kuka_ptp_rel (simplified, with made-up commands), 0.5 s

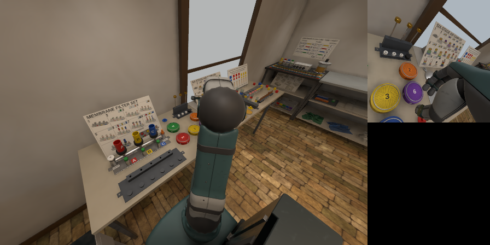R joints 47 11 103 29 0, 450 -396 239, 0 1 -100, 68 -74 0, 30, tips 15 24 124, 24 69 125, 6 69 126. Torso joints 549. Base. Head -38 41. Camera 7 121 709, 60 -47 -65, -62 -79 0

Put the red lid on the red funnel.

PTP_REL {A1 8.06, A2 9.91, A3 -7.95, A4 -1.97, A5 0.15}
GRIP(30.4)
